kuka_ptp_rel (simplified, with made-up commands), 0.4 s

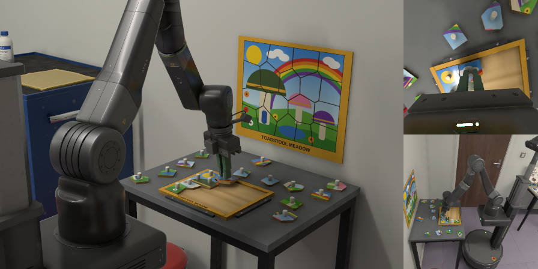R joints -12 45 99 -7 29 31, 543 23 839, 14 -3 -99, -21 -98 0, 10. Torso joints 459. Base. Camera -597 -908 1454, 70 63 -32, 67 -74 1

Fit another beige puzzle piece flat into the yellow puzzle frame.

PTP_REL {A1 -0.13, A2 0.88, A3 0.02, A4 -0.39, A5 -0.80, A6 1.03}
GRIP(0.4)
